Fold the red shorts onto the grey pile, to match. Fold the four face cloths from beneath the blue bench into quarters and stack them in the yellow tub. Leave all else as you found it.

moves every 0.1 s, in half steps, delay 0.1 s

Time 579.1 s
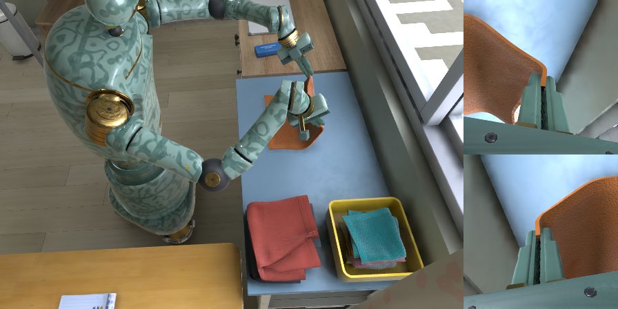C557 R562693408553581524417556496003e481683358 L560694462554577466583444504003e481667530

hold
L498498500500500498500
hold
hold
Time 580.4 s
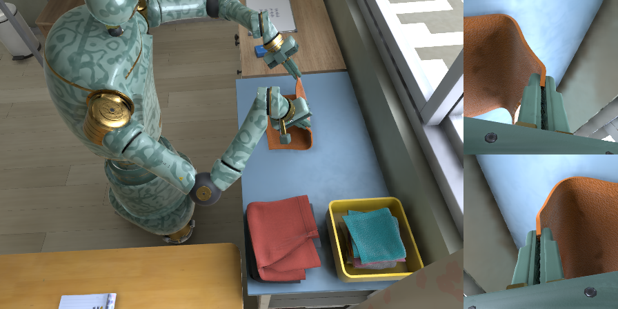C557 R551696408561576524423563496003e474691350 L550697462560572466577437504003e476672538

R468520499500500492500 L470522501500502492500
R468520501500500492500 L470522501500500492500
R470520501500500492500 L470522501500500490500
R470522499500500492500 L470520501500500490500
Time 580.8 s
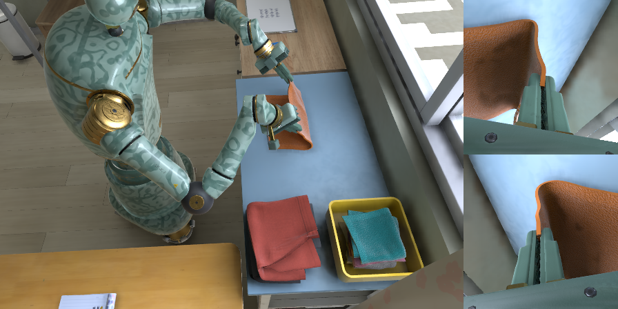C557 R544700408565572525426568497003e468696346 L543702462564569466574433504003e473676542

R472524499500498492500 L472522501500500492500
R476524499500500494500 L474524499
R478524499500500494500 L478524499502500496500
R478524499 L478526501500500494500
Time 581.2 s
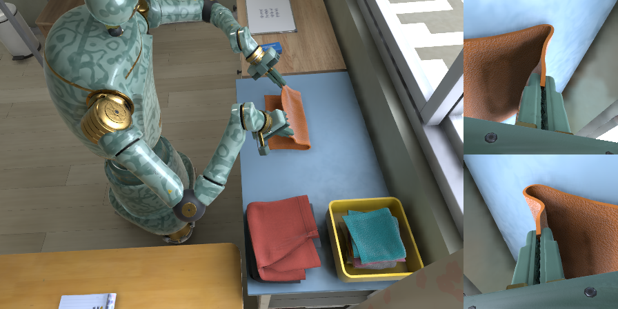C557 R539705408568568525430571497003e462700343 L538706462568565466570429503003e470681545

R476526499500500496500 L476524499500500494500
R476524499500500494500 L476524499500500496500
R476524499500500494500 L478524499500500496500
R478522499500500494500 L480524501500500494500
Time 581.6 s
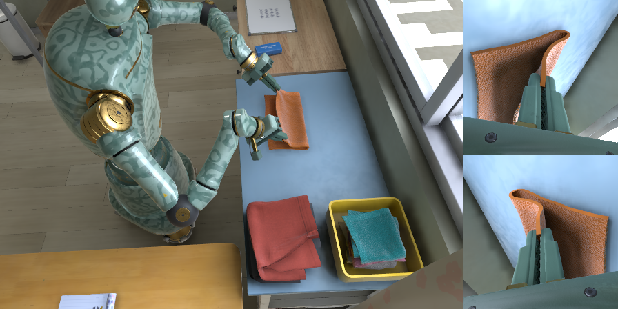C557 R534711408571566525432574497003e457704341 L533712462570563466568426503003e467685546

R486514499 L486514499
R494506500 L494504500
Re498506504
hold
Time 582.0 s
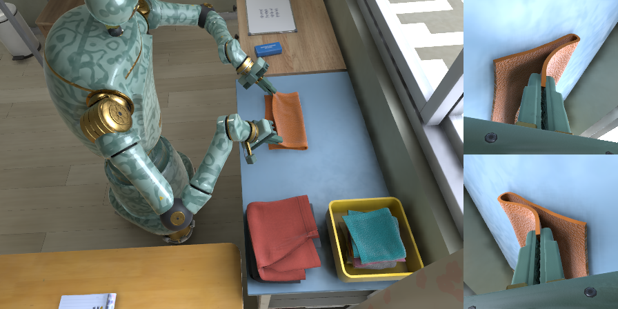C557 R531714408572564525434575497003e453706339 L530715461571561466566425503003e465688547

hold
hold
R492502500 L494502502
R486506501 L488506504
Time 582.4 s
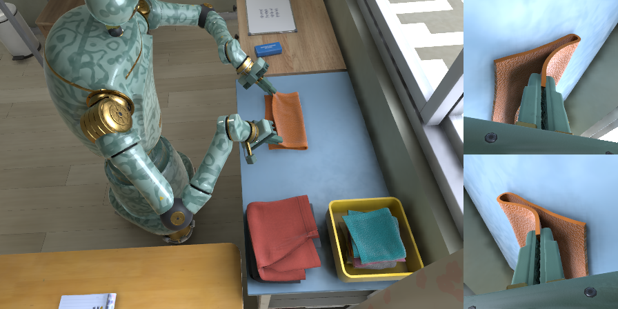C557 R531714408572564525434575497003e453706340 L530715462571561466566425503003e465688547

R484508501 L484506503
R484506501 L484506503
R484506501 L486506503
R482508501 L486508503
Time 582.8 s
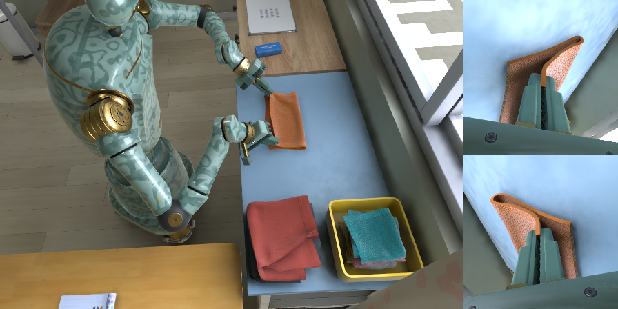C557 R528716408572564525434575497003e451707339 L527717462571561466566425503003e463689548

R482508501 L486508503
R484506501 L486506503
L490502504
R496500500
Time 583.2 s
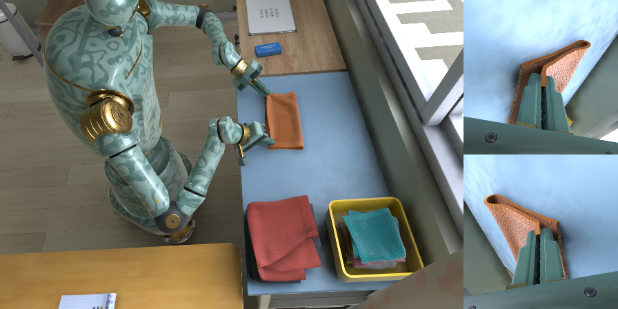C557 R525717408572564525434575497003e448708338 L525718463571561466566425503003e461691549

L500500500
hold
hold
hold
R498496500500500500517 L498496502500500500517
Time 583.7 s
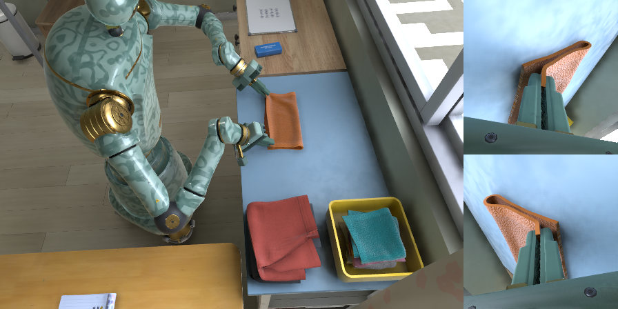C557 R525717408572564525434575497003e448708338 L525718463571561466566425503003e461691549

R498494498 L496492502
R496492498 L496490504
R492496494 L494492504
R484496487 L488494512
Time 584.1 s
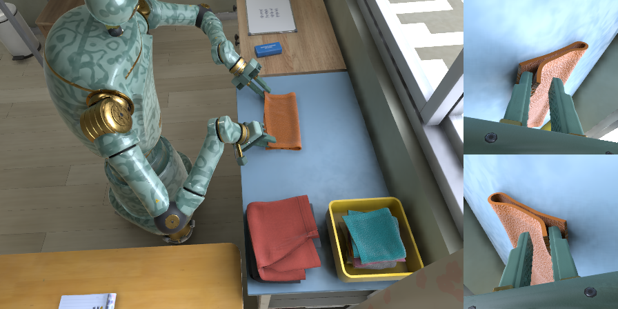C557 R524716408572564525434575497019e448708338 L524717463571561466566425503020e461690549

R477496483 L479494519
R473494481 L473496523
R475492481500500502500 L475494521
R483480485500500510500 L481480515500500508500
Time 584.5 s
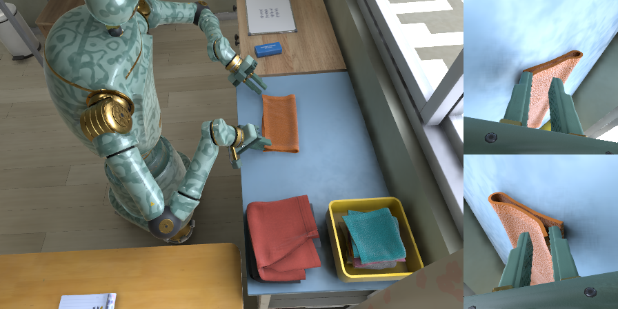C557 R520715404572564525434575497020e445706334 L520716467571561466566425503020e458689553

R488466490499500518500 L490466510499500518500
R492456492499500522500 L492458508499500524500
R492456494499500524500 L492458508501500524500
R492454494499500524500 L490456508501500524500
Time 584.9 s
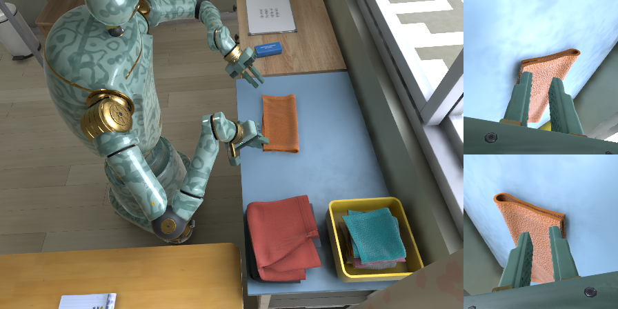C557 R517709402564573525425566497020e449701332 L517710469563569466575434504020e460684556

R492458494499500522500 L492458506499500522500
R494472498499500514500 L494472504499500514500
R496488500
R498498500
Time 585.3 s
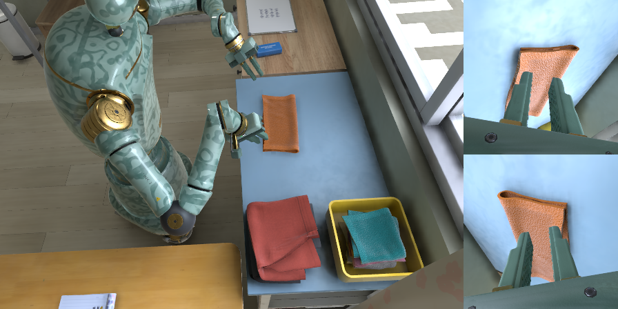C557 R516702401554581524418556496020e458692331 L516703471554577466582443504020e463675556

hold
R500500502498498500528 L498496500
R505502514494486502500 L496486504500500502500
R511502524488472506500 L494474510
R513504531484464507500e535498531 L493468514502500502500
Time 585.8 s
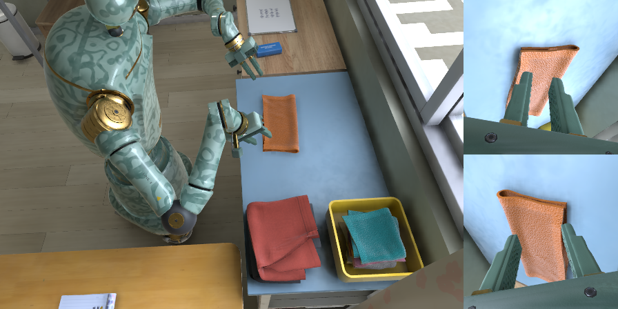C557 R517702402553581525417556492048e459692332 L516702471554577466583444504020e463674556

R513504531484464507500e535498535 L491468514502498504500
R515504531484464507500 L491466514502498504500
R515504529484464509500 L491466514502500504500
R513504529484464509500 L493468514504500502500
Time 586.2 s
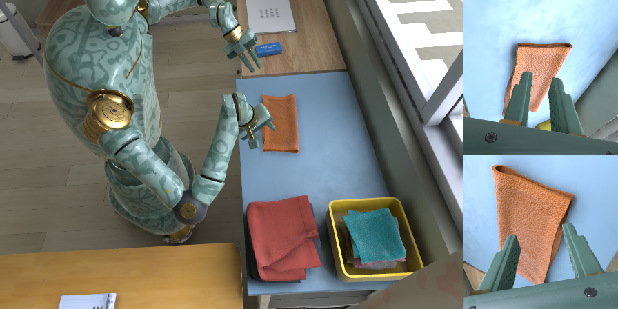C557 R520703408541587527420549465048e466691339 L514695474552578467584446504020e463669558

R513504529486466507500 L494468512502498502500
R513504529486466507500 L492466512502498504500
R513504529486464507500 L491466514
R515502527484464507500 L493466514502500502500
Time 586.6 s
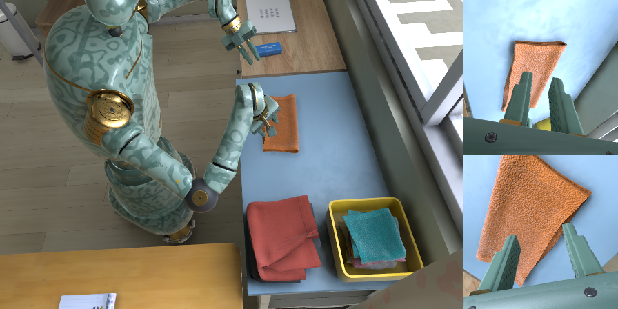C557 R523705414529592526429539441048e473688346 L513688476551580469585448504020e463664559

R515504527484464507500 L491468514502498502500
R515502527484464507500 L491468514504498504500
R513502527486466507500 L491468514
R513502527486466507500e524488551 L493466514502500504500
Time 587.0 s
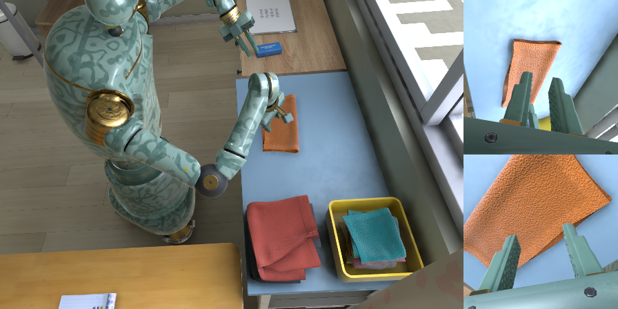C557 R526706420517596520446527420048e480684355 L512682479550582471586449504020e462659560

R515504525484464505500 L493466514502498504500
R515504525484464505500 L494466512
R515504525484466507500 L492470512502500502500
R511512520488472506500 L494480508502500502500
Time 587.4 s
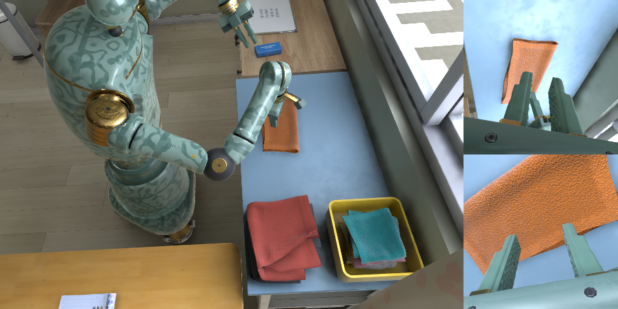C557 R529707425508599512468514406048e485681366 L510675482548583472587451504020e462653561

R507522516490478504500
R508528512492482504500
R508530512492482504500
R507530514492482504500
